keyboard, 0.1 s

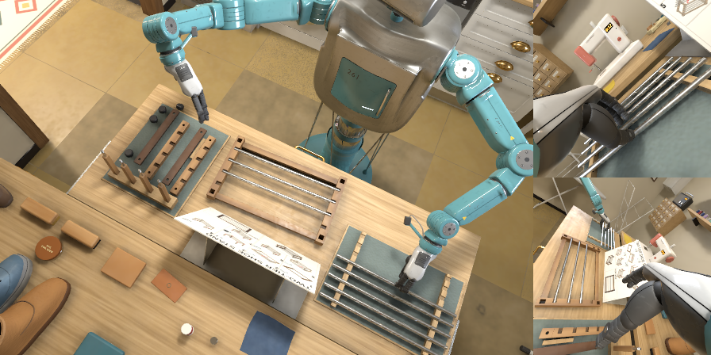R -157 918 667, 0 100 0, 53 0 -85, 96, tips 15 -12 123, 21 106 124, 4 106 125. L 480 1203 229, -12 96 -25, 44 28 85, 19, tips 15 -29 124, 21 -64 125, 4 -64 125. Base. Camera 1271, 5 90 43, 100 -5 0

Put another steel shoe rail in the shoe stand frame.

L> a1 f2 x1
